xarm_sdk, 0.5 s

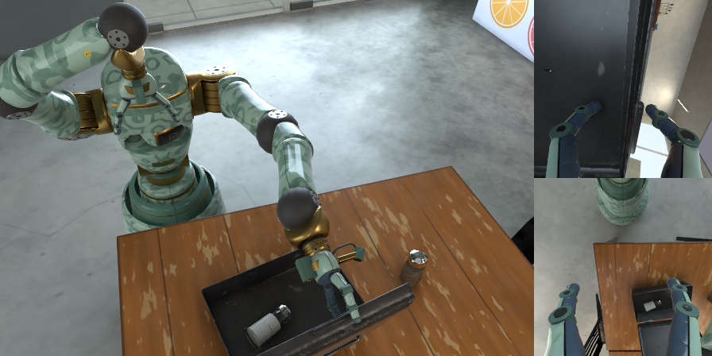R 358 -13 1036, 0 0 -100, 0 100 0, 83, tips 0 -50 96, 0 49 97. L 753 183 955, 97 5 -26, 26 3 97, 44, tips 0 28 96, 0 -27 97. Camera 979 -5 1509, -66 22 -72, 32 95 0
right.set_servo_cartesian([357.6, -13.2, 1035.7, -179.8, -0.2, -179.9])
right.set_gripper_position(850)
right.move_thumb(0.0, -49.5, 96.4)
right.move_index(0.0, 49.0, 96.9)
left.set_servo_cartesian([753.0, 182.5, 954.9, 104.9, 1.1, 93.3])
left.set_gripper_position(450)
left.move_thumb(0.0, 28.0, 96.3)
left.move_index(0.0, -26.9, 96.7)

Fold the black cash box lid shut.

right.set_servo_cartesian([357.8, -13.3, 1035.7, -179.8, -0.2, -179.9])
left.set_servo_cartesian([740.6, 181.1, 946.2, 105.4, 1.2, 93.3])
left.set_gripper_position(439)
left.move_thumb(0.0, 26.7, 96.3)
left.move_index(0.0, -27.3, 97.1)
